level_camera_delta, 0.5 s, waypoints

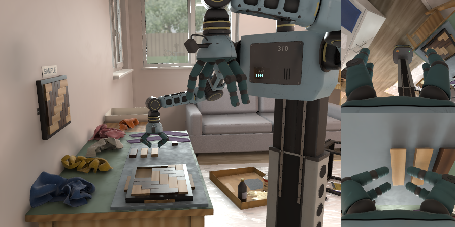R -88 450 1384, 0 100 0, -100 0 -4, 29, tips 19 -23 109, 19 23 109, -19 23 109, -19 -22 109. L 101 95 661, 0 100 0, -66 0 75, 112, tips 19 66 131, 19 -66 131, -19 -66 131, -19 66 131. Camera 491, 0 20 98, 100 2 0

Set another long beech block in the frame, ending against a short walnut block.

R500525499500500500499t500500499i500500500m500500500r500500500 L500500500500500500500
